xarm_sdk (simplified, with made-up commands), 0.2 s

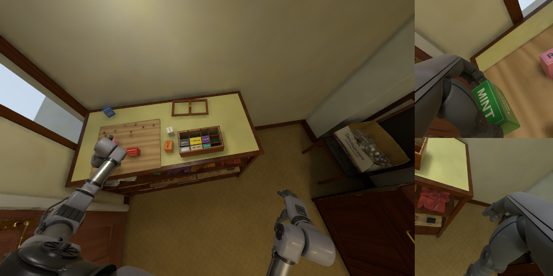R 350 -270 1103, 0 0 -100, 100 0 0, 96, tips 15 -12 123, 26 105 124, 5 106 125, -16 106 122, -40 102 103. L 275 672 978, 0 1 -100, 53 -85 0, 75, tips 15 0 124, 24 -90 125, 5 -90 125, -11 -40 60, -27 -38 55. Base. Camera 221 22 1783, 44 16 -88, 34 -94 0
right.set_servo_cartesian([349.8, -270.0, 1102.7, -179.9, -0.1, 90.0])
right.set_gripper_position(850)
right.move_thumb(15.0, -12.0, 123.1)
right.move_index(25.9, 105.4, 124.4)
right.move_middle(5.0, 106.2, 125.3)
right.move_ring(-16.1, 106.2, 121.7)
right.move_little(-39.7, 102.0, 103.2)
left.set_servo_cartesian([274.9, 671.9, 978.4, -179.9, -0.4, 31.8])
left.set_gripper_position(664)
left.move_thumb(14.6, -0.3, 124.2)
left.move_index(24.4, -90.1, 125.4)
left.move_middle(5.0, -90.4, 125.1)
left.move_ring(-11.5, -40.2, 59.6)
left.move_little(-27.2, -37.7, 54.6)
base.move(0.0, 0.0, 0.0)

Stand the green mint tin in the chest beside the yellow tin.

right.set_servo_cartesian([350.0, -270.0, 1102.8, -179.9, 0.0, 89.9])
right.move_thumb(15.0, -11.9, 123.1)
left.set_servo_cartesian([304.3, 640.0, 1016.4, -179.8, 0.1, 31.3])
left.set_gripper_position(534)
left.move_thumb(15.7, -18.4, 124.4)
left.move_index(23.6, -80.5, 125.5)
left.move_middle(5.0, -82.4, 124.3)
left.move_ring(-11.4, -41.2, 57.5)
left.move_little(-27.1, -38.7, 53.2)
